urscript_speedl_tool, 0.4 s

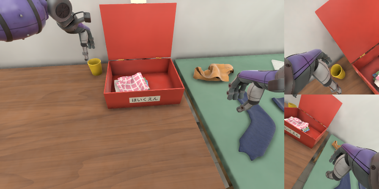R 278 298 260, 0 100 0, -2 0 100, 30, tips 15 24 124, 21 69 125, 4 69 125, -12 70 121. L -229 283 538, 0 100 -1, 3 -1 -100, 85, tips 15 3 125, 21 -97 126, 4 -97 125, -12 -98 122. Base. Head 9 46. Camera 432, 0 72 70, 100 0 0

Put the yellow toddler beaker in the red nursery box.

speedl(in_tool([0.000, 0.000, 0.000, 0.00, 0.00, 0.00]), a=5) # right
rq_move(173) # right
set_thumb([0.000, 0.000, 0.000]) # right
set_index([0.000, 0.000, 0.000]) # right
set_middle([0.000, 0.000, 0.000]) # right
set_ring([0.000, 0.000, 0.000]) # right
speedl(in_tool([-0.009, -0.064, 0.050, 0.00, 0.00, 0.00]), a=5) # left
rq_move(25) # left
set_thumb([0.000, 0.008, -0.003]) # left
set_index([0.000, -0.005, 0.000]) # left
set_middle([0.000, -0.006, 0.000]) # left
set_ring([0.000, 0.000, 0.000]) # left
set_base([0.000, 0.000, 0.000])
set_head([0.00, 0.00])
